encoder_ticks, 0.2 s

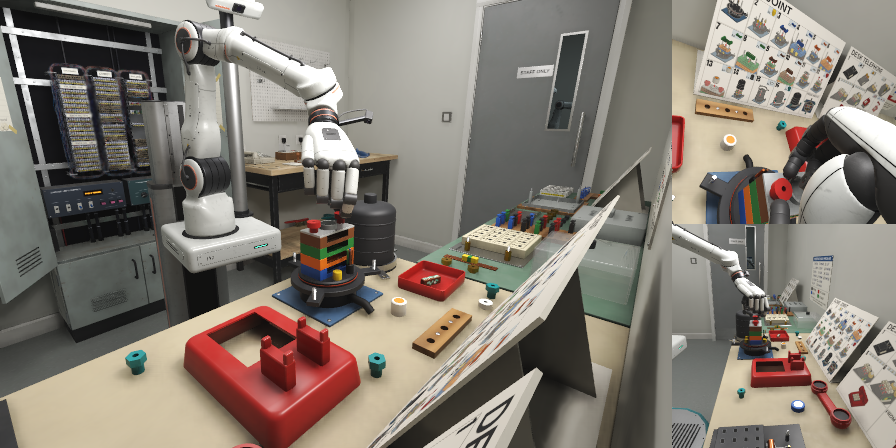R joints -19 -2 115 -53 53 54, 587 88 170, 0 -2 -100, 89 -46 1, 16, tips 24 40 155, 25 92 156, 9 62 105, -14 57 94, -31 55 85. Torso joints 465. Base. Camera 1123 -361 361, -74 61 -29, 63 77 1
1834,2030,3361,1444,2655,2665,16,24,40,155,25,92,156,9,62,105,-14,57,94,-31,55,85,465,0,0,2048

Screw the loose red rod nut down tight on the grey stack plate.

1879,1993,3402,1563,2517,2505,15,24,40,155,25,92,156,9,62,106,-14,57,93,-30,55,85,465,0,0,2048
